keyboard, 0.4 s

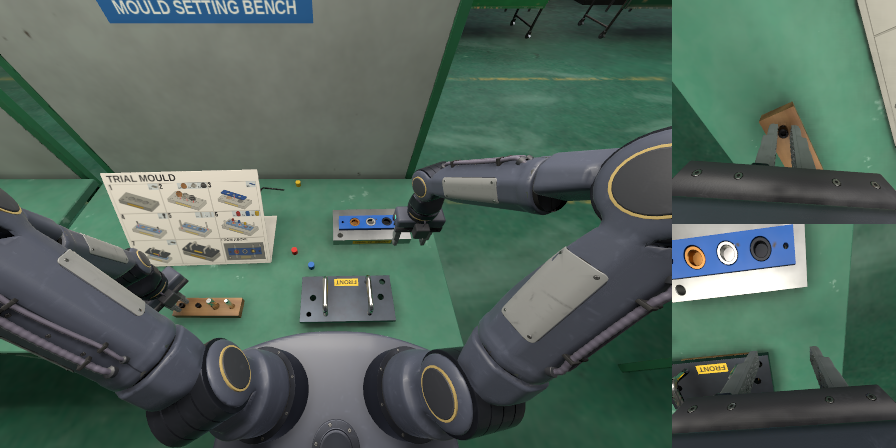R 200 580 358, 0 100 0, 100 0 0, 64. L -430 688 218, 0 100 0, 50 0 86, 15. Base. Head 0 54. Camera 731, 0 81 58, 100 0 0

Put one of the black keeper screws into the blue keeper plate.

L> a1 r10 x15
